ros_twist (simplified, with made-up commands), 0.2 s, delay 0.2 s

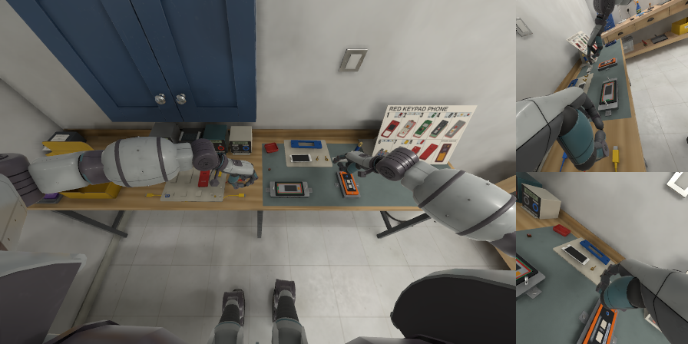R 560 -386 96, -1 0 -100, 98 17 -1, 0, tips 44 96 117, 40 136 150, 7 50 80. L 484 74 97, -9 -4 -100, -44 90 0, 0, tips 24 -45 133, 27 -70 136, 9 -54 88. Base. Head 2 56. Camera 111 4 758, 56 2 -83, 3 -100 0

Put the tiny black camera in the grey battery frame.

right_twist: {linear: {x: 0.000, y: 0.000, z: 0.000}, angular: {x: 0.00, y: 0.00, z: 0.00}}
right_gripper: {position: 0.000}
right_thumb: {thumb_x: 0.000, thumb_y: 0.000, thumb_z: 0.000}
right_index: {index_x: 0.000, index_y: 0.000, index_z: 0.000}
right_middle: {middle_x: 0.000, middle_y: 0.000, middle_z: 0.000}
left_twist: {linear: {x: 0.000, y: 0.000, z: 0.000}, angular: {x: 0.00, y: 0.00, z: 0.00}}
left_gripper: {position: 0.000}
left_thumb: {thumb_x: 0.000, thumb_y: 0.000, thumb_z: 0.000}
left_index: {index_x: 0.000, index_y: 0.000, index_z: 0.000}
left_middle: {middle_x: 0.000, middle_y: 0.000, middle_z: 0.000}
cmd_vel: {linear: {x: 0.035, y: -0.121}, angular: {z: -0.07}}
head: {pan: 0.00, tilt: 0.00}
